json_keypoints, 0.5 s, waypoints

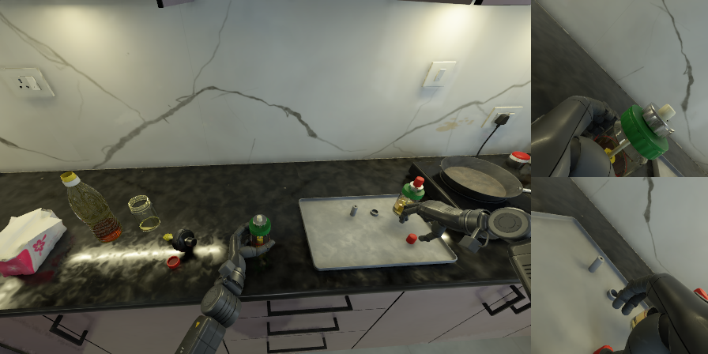R 461 -469 82, 22 8 -97, 88 41 23, 50, tips 15 14 124, 24 79 125, 6 79 125, -10 40 66, -22 39 60. L 478 -16 63, 57 -81 -12, -82 -57 0, 69, tips 15 -5 124, 21 -88 126, 4 -88 125, -12 -89 122, -27 -87 110. Base. Head -3 40. Camera 75 -7 624, 77 -4 -64, -5 -100 0
{"right": {"points": [434.6, -478.3, 198.6, 429.6, -483.2, 73.7, 491.7, -454.4, 90.0], "thumb": [14.9, 13.9, 124.4], "index": [24.1, 79.1, 125.1], "middle": [6.3, 79.5, 125.5], "ring": [-9.7, 40.3, 66.4], "little": [-21.7, 39.1, 59.8]}, "left": {"points": [409.5, 82.0, 77.6, 441.6, -40.9, 63.0, 514.1, 9.9, 63.0], "thumb": [15.2, -4.7, 124.2], "index": [20.8, -88.5, 125.5], "middle": [4.2, -88.1, 125.2], "ring": [-12.2, -88.8, 121.5], "little": [-26.7, -87.1, 109.8]}, "base": [0.0, 0.0, 0.000], "head": [-0.052, 0.697]}

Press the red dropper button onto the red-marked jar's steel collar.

{"right": {"points": [422.7, -497.4, 197.8, 420.6, -509.4, 73.4, 482.1, -479.8, 89.3], "thumb": [14.7, 13.6, 124.4], "index": [24.1, 79.0, 125.2], "middle": [6.3, 80.1, 125.5], "ring": [-9.7, 40.3, 65.6], "little": [-21.5, 39.1, 59.9]}, "left": {"points": [409.6, 82.0, 77.5, 441.5, -41.1, 63.0, 514.5, 10.1, 62.8], "thumb": [14.9, -4.6, 124.2], "index": [20.8, -88.6, 125.5], "middle": [4.2, -88.0, 125.2], "ring": [-12.2, -89.7, 121.5], "little": [-27.5, -90.2, 109.1]}, "head": [-0.050, 0.695]}
